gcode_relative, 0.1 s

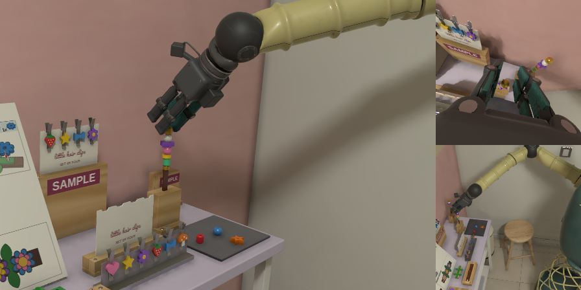R 884 245 229, 61 28 -74, 42 -91 0, 32. Camera -65 674 435, 84 -49 -24, -48 -87 8

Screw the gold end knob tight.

G91 G1 X0.1 Y-0.7 Z-1.9 A-1.5 B3.0 C0.0 S31.9
